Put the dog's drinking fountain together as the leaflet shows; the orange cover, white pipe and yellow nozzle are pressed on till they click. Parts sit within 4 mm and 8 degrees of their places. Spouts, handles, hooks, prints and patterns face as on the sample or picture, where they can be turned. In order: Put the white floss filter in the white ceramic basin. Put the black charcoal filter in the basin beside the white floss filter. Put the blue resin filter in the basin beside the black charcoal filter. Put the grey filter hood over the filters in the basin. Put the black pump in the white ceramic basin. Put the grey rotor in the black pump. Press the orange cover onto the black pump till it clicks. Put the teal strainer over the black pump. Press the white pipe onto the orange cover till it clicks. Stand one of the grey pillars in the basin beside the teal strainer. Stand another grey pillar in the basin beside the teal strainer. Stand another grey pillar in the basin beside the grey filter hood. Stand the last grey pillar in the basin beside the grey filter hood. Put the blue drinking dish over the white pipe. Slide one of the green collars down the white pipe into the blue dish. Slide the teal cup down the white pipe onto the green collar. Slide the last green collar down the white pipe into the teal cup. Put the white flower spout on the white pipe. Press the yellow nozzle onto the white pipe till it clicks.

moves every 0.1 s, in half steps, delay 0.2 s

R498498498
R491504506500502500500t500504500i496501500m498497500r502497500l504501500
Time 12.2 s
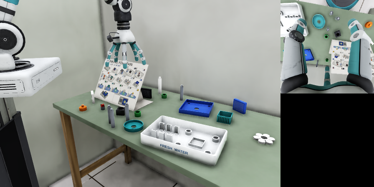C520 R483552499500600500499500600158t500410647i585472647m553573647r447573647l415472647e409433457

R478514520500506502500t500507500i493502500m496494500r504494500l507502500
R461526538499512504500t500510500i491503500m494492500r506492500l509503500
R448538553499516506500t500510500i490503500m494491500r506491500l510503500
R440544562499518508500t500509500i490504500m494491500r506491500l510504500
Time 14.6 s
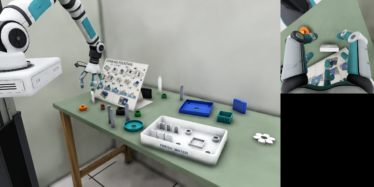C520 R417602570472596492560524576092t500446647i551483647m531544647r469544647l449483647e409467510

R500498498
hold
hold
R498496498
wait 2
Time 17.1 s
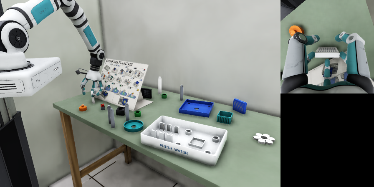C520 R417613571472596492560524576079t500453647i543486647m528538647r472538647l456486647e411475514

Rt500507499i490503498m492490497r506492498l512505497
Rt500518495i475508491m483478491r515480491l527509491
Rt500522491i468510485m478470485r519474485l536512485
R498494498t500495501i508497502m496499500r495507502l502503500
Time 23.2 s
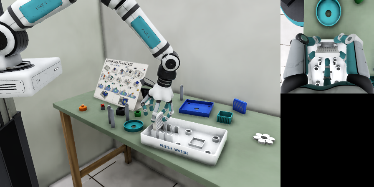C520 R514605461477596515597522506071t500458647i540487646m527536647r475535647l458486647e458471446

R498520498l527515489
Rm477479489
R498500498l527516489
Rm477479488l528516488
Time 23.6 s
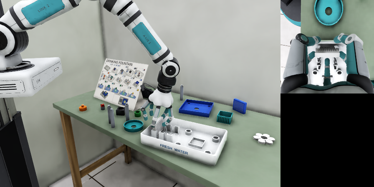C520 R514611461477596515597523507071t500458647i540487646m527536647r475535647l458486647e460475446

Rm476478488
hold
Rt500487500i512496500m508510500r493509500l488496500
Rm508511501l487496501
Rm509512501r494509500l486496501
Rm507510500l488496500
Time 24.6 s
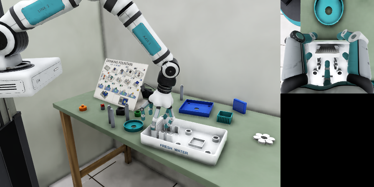C520 R514611461477596515597522506097t500445647i552483646m535548647r468544647l443481647e460475446

hold
hold
hold
R498480498t500501500m499499500r500499500l501501500
R498462500
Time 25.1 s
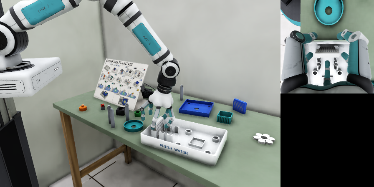C520 R514611461477596515597522506094t500445647i552483646m533545647r468544647l447483647e460475446

R498446500
R493444505500496500500
R481458525498484500500
R467478547496470497500
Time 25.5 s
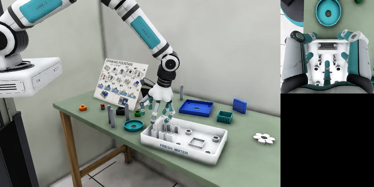C520 R514603461477596515597522507093t500446647i552483646m532544647r468544647l448483647e458471446

R459500560496464497500
R459512558496466497500
R468514543496474497500
R479508527498482500500
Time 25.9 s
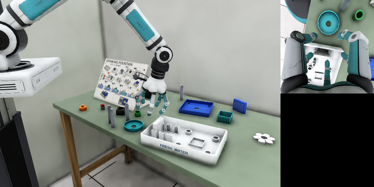C520 R506601473476597506593521529093t500446647i552483646m532544647r468544647l448483647e453465455

R490504510
hold
R498498498
hold
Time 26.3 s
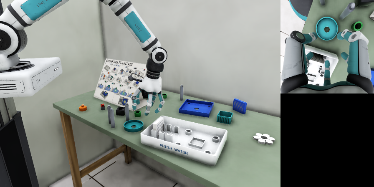C520 R504602476476597503591521537093t500446647i552483646m532544647r468544647l448483647e453465458

hold
B505504500
B513511500
B523520500
B532527500
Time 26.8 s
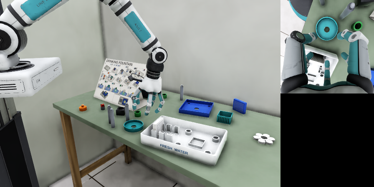C520 R504602477476597504591521536093t500446647i552483646m532544647r468544647l448483647e453465458

B539533500
B543536500
B546538499
B546538499
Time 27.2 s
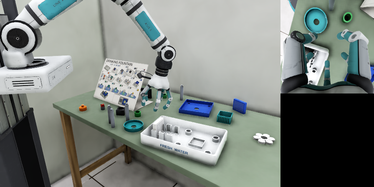C520 R517602488476597504591521536093t500446647i552483646m532544647r468544647l448483647e466465469

B544537500
B539534500
B533528500
B526521500
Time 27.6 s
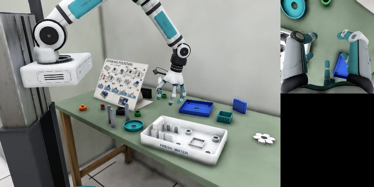C520 R538602506476597503591521536093t500446647i552483646m532544647r468544647l448483647e489465489

B517514500
B507506500
hold
hold
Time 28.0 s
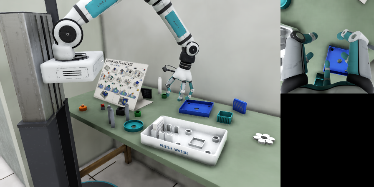C520 R548602514476597503591521536093t500446647i552483646m532544647r468544647l448483647e497465496

hold
hold
hold
hold
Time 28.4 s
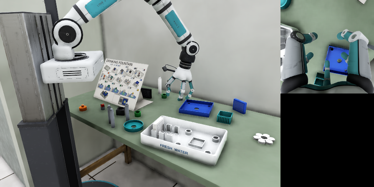C520 R547602514476597504591521536093t500446647i552483646m532544647r468544647l448483647e496465496

hold
R496482509500494500500
R497470528498488500500
R497474560496474499500
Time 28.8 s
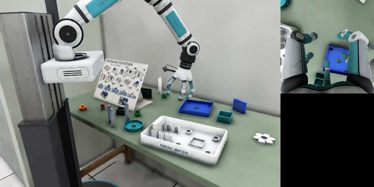C520 R548602514476597503591521536093t500446647i552483646m532544647r468544647l448483647e497465496

R494490590496460501500
R491498606495454503500
R490498608495454503500
R483498605495452505500
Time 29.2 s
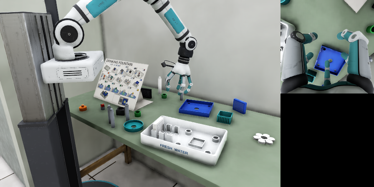C520 R547598526476597497582522552093t500446647i552483646m532544647r468544647l448483647e494465504

R471498602497450508500
R454498595497448508500
R439498588494448509500
R423500575494450513500
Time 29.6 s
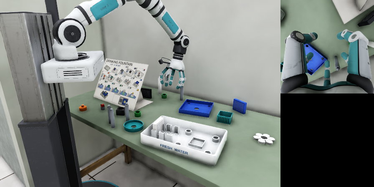C520 R544598549475596484558528577093t500446647i552483646m532544647r468544647l448483647e492472519

R413498565496452513500
R407498554497454516500
R404498547497456516500
R407502542495460515500
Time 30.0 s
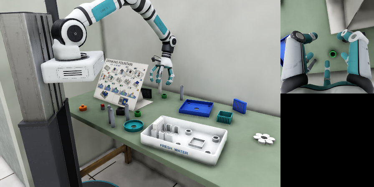C520 R526598568476592469518535592093t500446647i552483646m532544647r468544647l448483647e482475534

R418506538495464515500
R447516523498476512500
R476522510499490506500
R492516501
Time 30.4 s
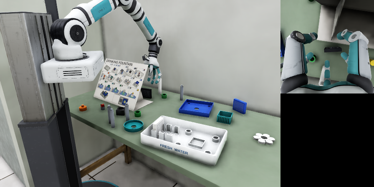C520 R508599577476588459487539591093t500446647i552483646m532544647r468544647l448483647e475477542

hold
hold
hold
R498510500
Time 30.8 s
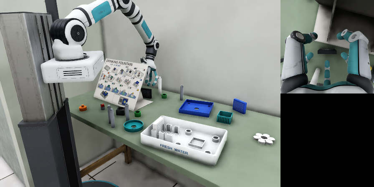C520 R507602577476588458485539591093t500446647i552483646m532544647r468544647l448483647e475479543

R500526500
R498536498
R498538498502502498500
R498532498
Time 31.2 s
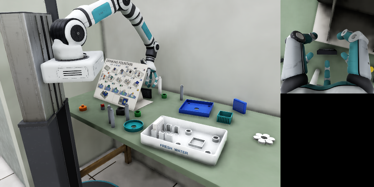C520 R507606578475587458485539591093t500446647i552483646m532544647r468544647l448483647e476481544

R498522498
R498510498
hold
R498498498
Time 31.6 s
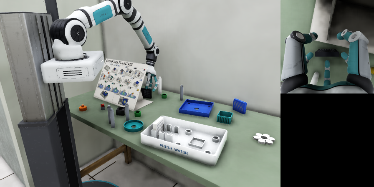C520 R507613578476588459486539591093t500446647i552483646m532544647r468544647l448483647e477486545

hold
Rt500502500i498501501m499498500r501499500l502500500
Rt500505500i495502501m497496500r503496500l505501500
Rt500509500i492503501m495493500r505493500l508502500
Rt500510500i490503500m494492500r506491500l510503500
Rt500505500i495502500m497496500r503496500l505502500
Rt500504500i495502500m497496500r503496500l506502500
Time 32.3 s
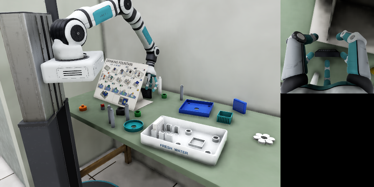C520 R507613577476588459486538591085t500450647i548484647m530541647r470541647l451484647e477486545

Rt500506499i492503498m494492498r505493498l509503498
Rt500512496i483505494m488484494r511485494l519506494
R498494498t500501500i499500500m497497499r501500500l504502499
R498476498t500496501
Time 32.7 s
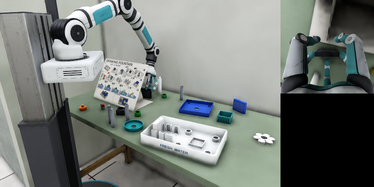C520 R507613577476588459486538591072t500457647i541487647m527537647r475534647l456485647e477486545

R501456496i509497503m496499500r495508503l503504500
R512440490502504498500m495498500l504504500
R528434483502508498500m494497499l505504499
R554446469503512496500m494496499l506504499
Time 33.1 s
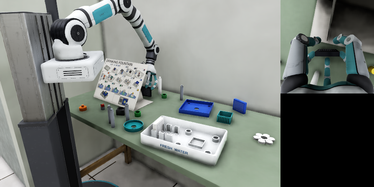C520 R507608577476588459486538591070t500458647i538488646m528536647r476533646l457485647e476483544

R577466457503518494500m494495498l506504498
R589480447503522494500m494494498l507505498
R588488439503526492500m493493498l508505498
R575490424503530492500
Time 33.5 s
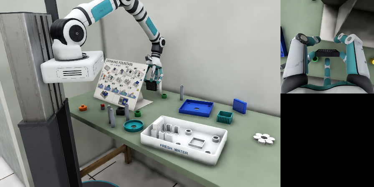C520 R520597570474590464498536593071t500457647i540487647m527537647r476534647l457485647e483476534

R559488409506536491500m493492498l509505498
R537488395505540493500
R520488388505540493500m492492497l510506497
R508488388505540495500m491492497
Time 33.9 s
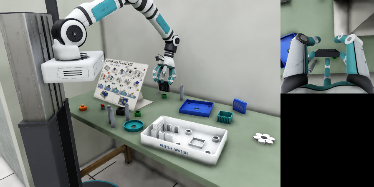C520 R535596556472592473519533592071t500457647i540487647m527537647r476534647l457486647e488474526

R498488388505542497500m491491497l511506497
R492488387504542499500
R488488386504540499500m490491497l512506497
R482488387504540501500m490491497
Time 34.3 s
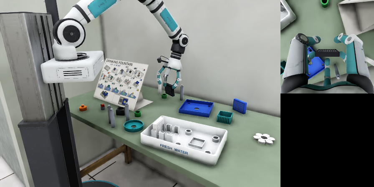C520 R537594533469594486547528583071t500457647i540487647m527536647r476534647l457486647e491464510

R478490388502540502500m489490496l513507496
R478490388501540504500
R476490388503540505500m488490496l514507496
R476490388503538505500m488489496l514508496
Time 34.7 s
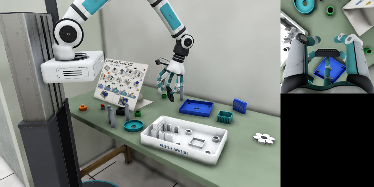C520 R533592506466594500573527563071t500457647i540487647m527536647r476534647l457486647e490455490

R476490388501538506500l515508496
R475490390500538510500m487489496
R475490390502538511500
R477494390502538511500m486488495l516509495
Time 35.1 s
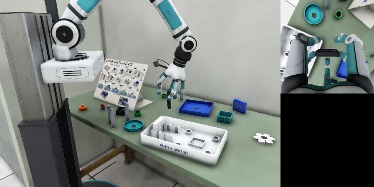C520 R528590483463592513587529540071t500457647i540487647m527536647r476534647l457485647e488452475

R478504396500536510500
R480528419500528510500
R485550446499518508500m485487495l517510495
R493552474499508504500
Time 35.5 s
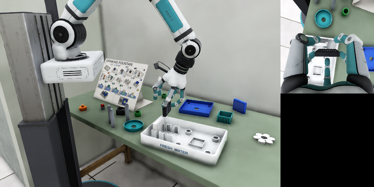C520 R524590461462589525592535516071t500457647i540487647m527536647r476534647l457485647e488455461

R498540491l518510495
R498520498m484487494
R498504500m484486494l518511494
Rl519511494
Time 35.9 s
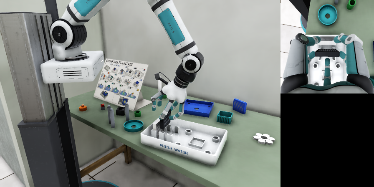C520 R523600456460588527592538511071t500457647i540487647m527536647r476534647l458485647e492461457

Rm483486494
Rm483485494
Rm483485493l520512493
R498500500498500500500
R498504500m482484493l521512493
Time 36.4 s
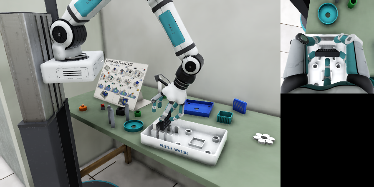C520 R523600456460588527592538511071t500457647i540487647m527536647r476534647l458485647e492461457

R498510500498500500500
R498516498l521513492
R498516498l522513492
Rm481483492
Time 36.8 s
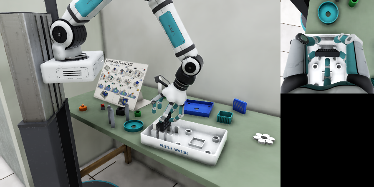C520 R523603456461588525592538510071t500457647i540487647m527536647r476534647l458486647e493463457

hold
Rm481482492l523513491
Rl523514491
R498506500m480482492
R498522500m480482491l524514491
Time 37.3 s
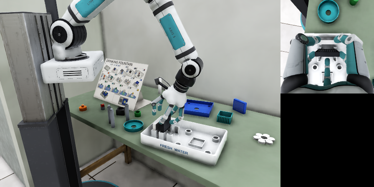C520 R523604455461588525592538510071t500457647i540487647m527536647r476534647l458486647e494463457

R498532500m480481491
R498530500l524514490
R498520500m479481491
Rl525515490
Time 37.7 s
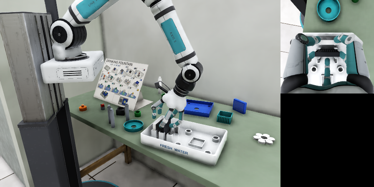C520 R523609455460588525592538510071t500457647i540487647m527536647r476534647l458486647e496466456

Rm479480490
Rm478480490
Rl526515490
Rt500487500i512496500m507510500r493509500l488496500
Rm508511500l487496500
Rm509512501r493509500l486496501
